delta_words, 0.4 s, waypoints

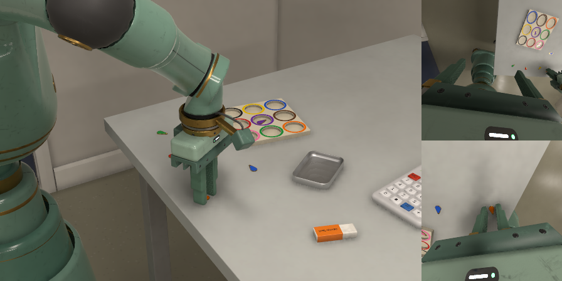R -28 642 899, -1 100 -1, -53 -1 -85, 19. L -78 398 1277, 0 100 0, 31 0 -95, 110. Camera 654, -2 52 85, 100 3 0

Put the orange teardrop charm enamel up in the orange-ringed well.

R down 4 tipaway 0 close 6 L right 0
